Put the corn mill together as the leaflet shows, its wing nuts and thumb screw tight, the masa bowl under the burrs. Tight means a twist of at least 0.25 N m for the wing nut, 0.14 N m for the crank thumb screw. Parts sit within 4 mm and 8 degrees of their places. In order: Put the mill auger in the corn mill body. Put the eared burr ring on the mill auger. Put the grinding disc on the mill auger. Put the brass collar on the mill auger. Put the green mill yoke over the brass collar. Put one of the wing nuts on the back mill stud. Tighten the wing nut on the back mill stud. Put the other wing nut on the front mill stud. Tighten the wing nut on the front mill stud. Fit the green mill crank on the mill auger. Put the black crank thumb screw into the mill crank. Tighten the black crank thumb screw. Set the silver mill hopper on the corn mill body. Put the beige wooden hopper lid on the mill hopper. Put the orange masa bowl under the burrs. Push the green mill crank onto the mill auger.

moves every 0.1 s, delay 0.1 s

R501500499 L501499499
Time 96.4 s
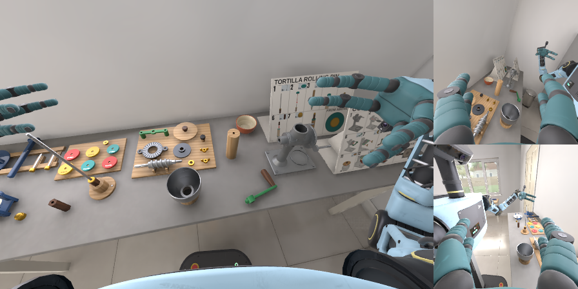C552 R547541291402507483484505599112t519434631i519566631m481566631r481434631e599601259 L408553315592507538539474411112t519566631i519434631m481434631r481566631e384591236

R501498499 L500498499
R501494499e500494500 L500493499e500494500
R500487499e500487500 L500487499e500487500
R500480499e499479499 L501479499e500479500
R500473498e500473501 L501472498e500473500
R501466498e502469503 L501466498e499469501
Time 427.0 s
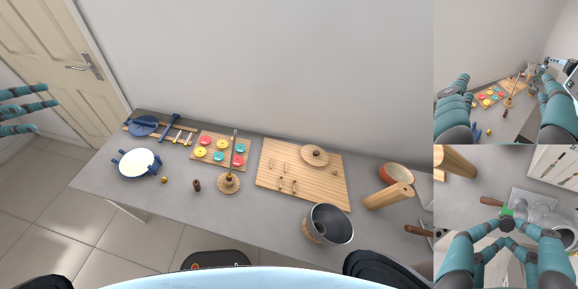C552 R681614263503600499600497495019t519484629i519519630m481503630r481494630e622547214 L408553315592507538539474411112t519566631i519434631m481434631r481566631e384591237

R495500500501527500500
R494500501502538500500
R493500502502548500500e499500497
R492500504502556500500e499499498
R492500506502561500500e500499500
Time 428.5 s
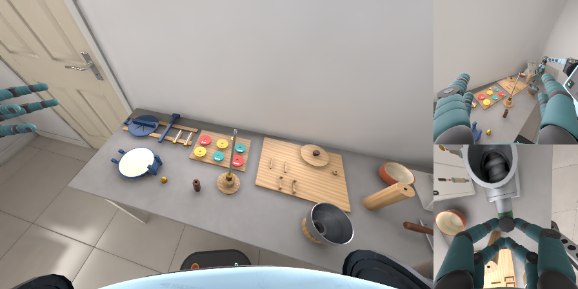C552 R677614270503600500448501415019t519484629i519519630m481503630r481494630e623546217 L408553315592507538539474411112t519566631i519434631m481434631r481566631e384591237

R504499504502540499500
R503499503501533499500e501504504
R503499502501528500500
R503499502501525500500
R503499501501523500500
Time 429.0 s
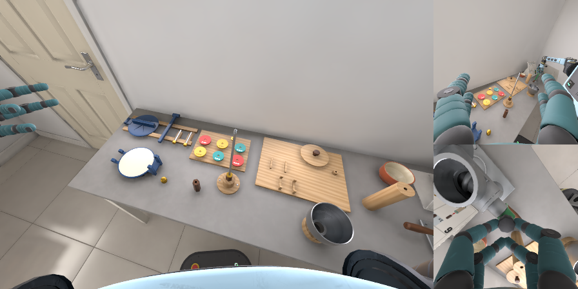C552 R679614272503600499411502454019t518483629i519519630m481503630r481494630e623546220 L408553315592507538539474411112t519566631i519434631m481434631r481566631e384591237

R503499501501522499500
R503499501501522499500
R503499501501522499500
R503499500501522499500
R503499500501522499500
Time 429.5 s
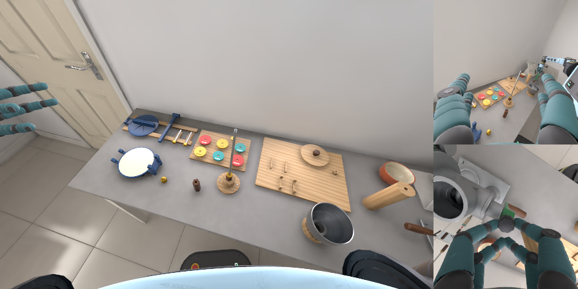C552 R680614272503600499401503483019t517483629i519519630m481503630r481494630e624546221 L408552315592507538539474411112t519566631i519434631m481434631r481566631e384591237

R503499500501522499500
R503499500501520500500
R502499500501516500500
R499499499500499500500
hold
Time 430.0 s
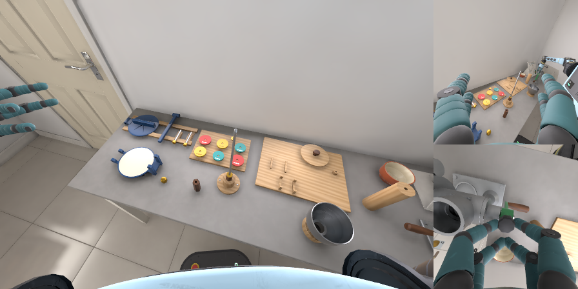C552 R682614272503600500401503510019t517483629i519519630m481503630r481494630e624546222 L408552315592507538539474411112t519566631i519434631m481434631r481566631e384591237

hold
hold
hold
R500499500500504499500
R501499500500506499500
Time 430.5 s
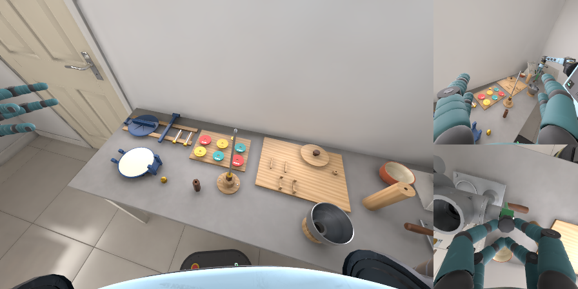C552 R681614272503600500400503505019t517483629i519519630m481503630r481494630e624545222 L408552315592507538539474411112t519566631i519434631m481434631r481566631e384591237

R501499500500508500500
R501499499501509500500
R501499499501508500500
R500499499500507499500
R500499500500505499500
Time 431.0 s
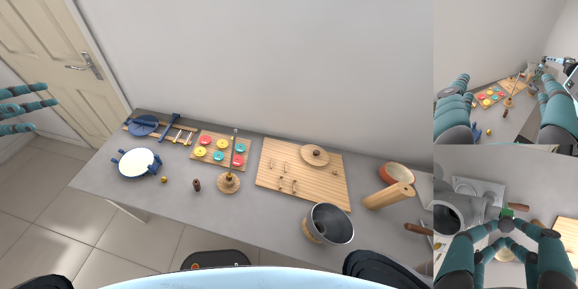C552 R682614272502600500401502513019t516483629i519519630m481503630r481494630e624545222 L408553315592507538539474411112t519566631i519434631m481434631r481566631e384591237

Rt503527486i499458471
hold
hold
hold
hold
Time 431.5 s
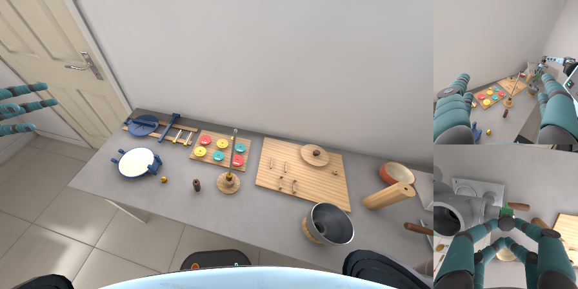C552 R682614272503600500401503517019t518483630i519519630m481503630r481494630e624545222 L408553315592507538539474411112t519566631i519434631m481434631r481566631e384591237

hold
hold
R499499498
R499499497
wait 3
Rt500521491i499466481m500468476r500531478
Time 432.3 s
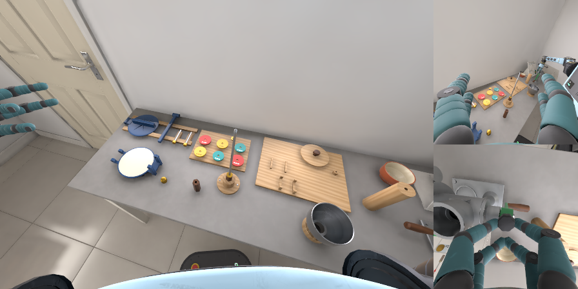C552 R682614272503600500401503517019t518483630i519519630m481503630r481494630e624545222 L408553315592507538539474411112t519566631i519434631m481434631r481566631e384591236

Rt500507497i500487495m500488493r500512494
Rt500499500i500501500m500501500r500499500
Rt501497500i500503500m500503500r500497500
Rt501496500i500505500m500504500r500495500
Rt501491501i500510501m500519500r500485501
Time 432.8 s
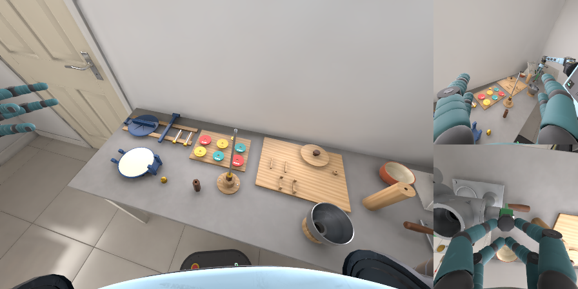C552 R682614272503600499402503517025t518480630i519521630m481506631r481491630e624545222 L408553315592507538539474411112t519566631i519434631m481434631r481566631e384591237

Rt500491501i500509501
Rt500497501i500503501r500488501
R499498499t500502500i500497500m500507500r500494500
R499491499t500503500i500496500
R499483500
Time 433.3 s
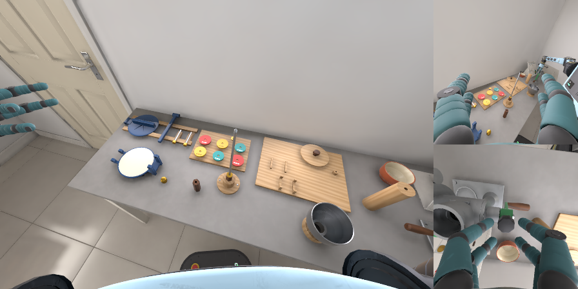C552 R682613272503600499402503518037t519474631i519527631m481524631r481476631e624545222 L408553315592507538539474411112t519566631i519434631m481434631r481566631e384591237

R499478500
R499478500
R499485499
R499492499
hold
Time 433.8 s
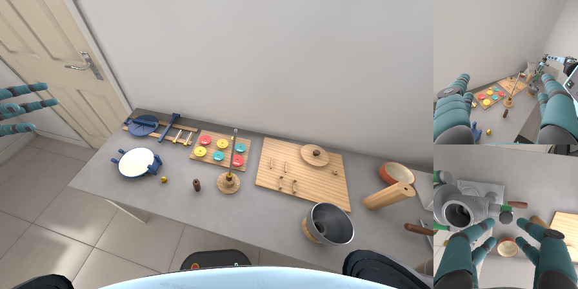C552 R682606272503600500402503518034t519475631i519525631m481525631r481475631e624544221 L408553315592507538539474411112t519566631i519434631m481434631r481566631e384591237

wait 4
R499499500
hold
hold
R494498500501491500500t500505500i500495500m500495500r500505500
R487496500501482500500e498501489
R479495500501471501500t500501500i500499500m500499500r500501500
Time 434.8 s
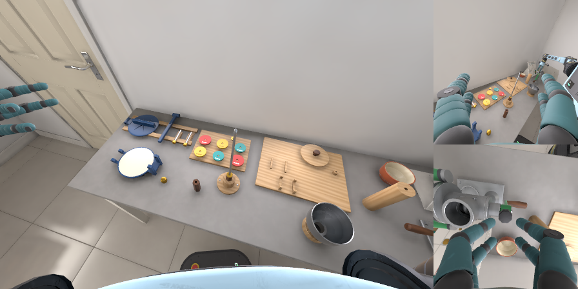C552 R681606272503600500401503514029t519477631i519523631m481523631r481477631e624543221 L408553315592507538539474411112t519566631i519434631m481434631r481566631e384591237

R474495500502463501500t500506498i500491497m500490497r500510497
R471497500502457502500t500501500i500499500m500499500r500501500
R469498501503455502500t500505499i500493498m500492498r500507498
R468501501503453502500t500498501i500502501m500503501r500497501e494502482
R468503501504453502500i500502501
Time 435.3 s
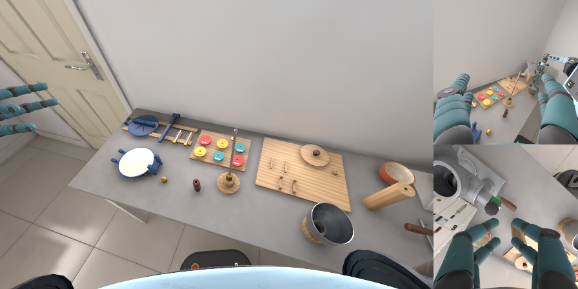C552 R671605273501600504407502462019t519482630i519517630m481516630r481484630e622543214 L408553315592507538539474411112t519566631i519434631m481434631r481566631e384591237

R468505501504453501500
R468506501505453501500
R468507501505453501500e493504484
R468508501506453501500e493507484
R469510501506453500500e494508486
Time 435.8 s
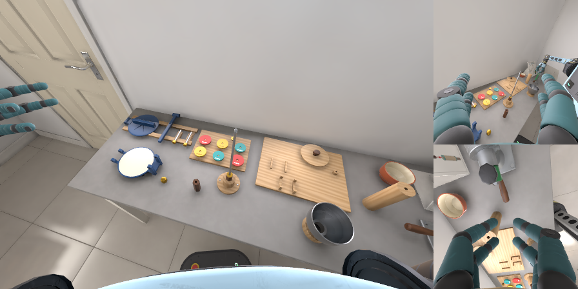C552 R658607274497600509449506414023t519480631i519520631m481520631r481480631e619543207 L408552315592507538539474411112t519566631i519434631m481434631r481566631e384591237

R469511502507453499500e494508487
R469512501507454499500
R469512502508454498500
R468512501508454498500
R468512502509453498500e493509487
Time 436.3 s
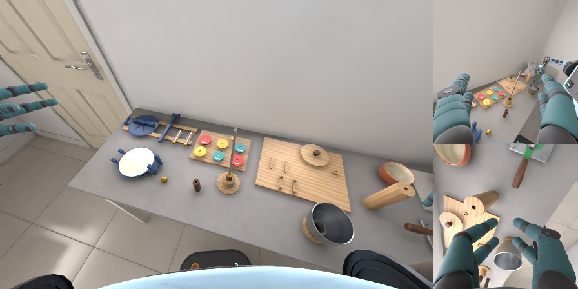C552 R646612276491599514510515402024t519480631i519520631m481520631r481480631e616546201 L408552315592507538539474411112t519566631i519434631m481434631r481566631e384591237

R468512501509453497500
R469512502510454497500
R469513502511454496500
R469513502511454496500e495510491
R469513502511454495500e493511491
